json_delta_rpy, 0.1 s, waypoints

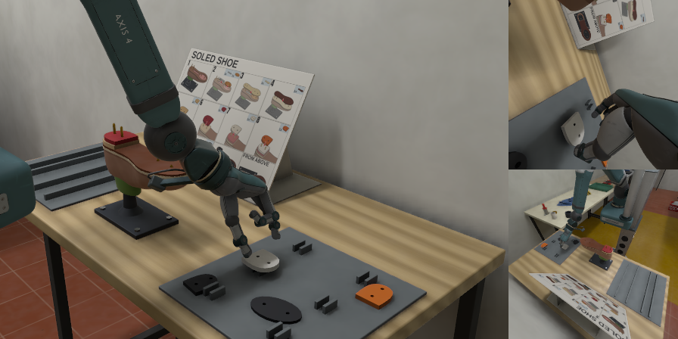R 292 488 842, 43 5 -90, -10 100 0, 38, tips 15 11 125, 15 83 125, 6 44 74. Base. Camera 892 -106 1306, -67 64 -37, 69 72 0

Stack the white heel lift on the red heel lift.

{"arm": {"position": {"x": -1.9, "y": -0.1, "z": -4.6}, "rotation": {"roll": -0.2, "pitch": 0.0, "yaw": 0.4}, "thumb": {"thumb_x": 0.2, "thumb_y": -0.7, "thumb_z": 0.0}, "index": {"index_x": 0.0, "index_y": 0.2, "index_z": 0.0}, "middle": {"middle_x": 0.2, "middle_y": -0.1, "middle_z": -0.6}}, "base": {"forward": 0.0, "left": 0.0, "turn_left": 0.1}}
